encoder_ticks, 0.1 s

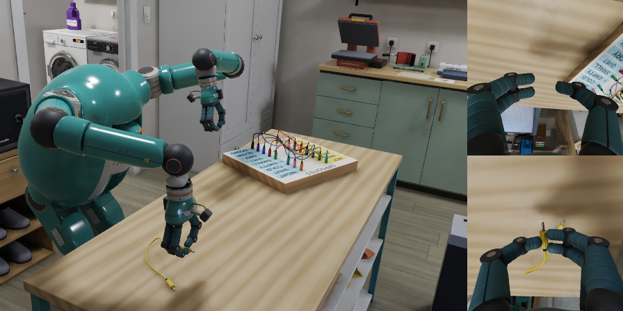R joints 108 80 -88 74 105 -77 114, 596 -407 92, 7 6 -100, -12 -99 -7, 6, tips 0 -13 130, 12 10 131, -12 10 131. L joints 117 62 -59 123 96 -101 -1, 434 105 226, 25 1 -97, 0 100 1, 29, tips 0 24 130, 12 -22 131, -12 -22 131. Torso joints 394. Base. Camera 1053 -1265 705, -35 87 -35, 92 39 6
3279,2959,1050,2892,3248,1173,3342,6,0,-13,130,12,10,131,-12,10,131,3383,2750,1376,3448,3145,903,2031,29,0,24,130,12,-22,131,-12,-22,131,394,0,0,2048

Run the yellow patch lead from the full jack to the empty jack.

3281,3021,1104,2931,3282,1163,3129,0,0,-6,126,12,3,128,-12,4,128,3383,2750,1376,3448,3145,903,2031,29,0,23,130,12,-22,131,-12,-23,131,394,0,0,2048
